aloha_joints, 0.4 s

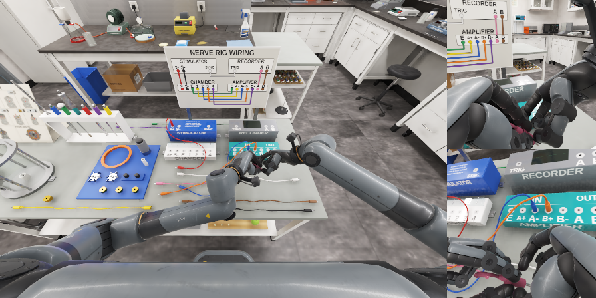R joints 6 65 -25 126 77 -58 66, 438 -147 132, -39 70 -59, 84 1 -54, 11, tips 18 26 107, 26 64 109, 6 43 74, -13 41 66. L joints 20 27 -68 118 -17 -53 98, 436 -133 151, 12 -64 -76, -98 4 -19, 1, tips 17 -37 123, 24 -55 125, 6 -54 124, -14 -43 56. Torso joints 715. Base. Head 0 52. Camera 125 0 662, 62 0 -79, 0 -100 0
[0.343, 0.477, -1.186, 2.053, -0.290, -0.926, 1.718, 0.01, 0.017, -0.037, 0.123, 0.024, -0.055, 0.125, 0.006, -0.054, 0.124, -0.014, -0.043, 0.056, 0.098, 1.126, -0.445, 2.208, 1.337, -1.015, 1.150, 0.12, 0.018, 0.026, 0.107, 0.026, 0.064, 0.109, 0.006, 0.043, 0.074, -0.013, 0.041, 0.066, 0.715, 0.000, 0.000, 0.000, 0.000, 0.907]

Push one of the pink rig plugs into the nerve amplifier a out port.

[0.342, 0.476, -1.187, 2.052, -0.291, -0.925, 1.719, 0.00, 0.019, -0.057, 0.115, 0.023, -0.042, 0.120, 0.006, -0.045, 0.120, -0.013, -0.043, 0.056, 0.114, 1.174, -0.358, 2.170, 1.466, -1.060, 1.087, 0.10, 0.017, 0.027, 0.108, 0.026, 0.065, 0.109, 0.006, 0.043, 0.075, -0.013, 0.041, 0.066, 0.715, 0.000, 0.000, 0.000, 0.000, 0.907]
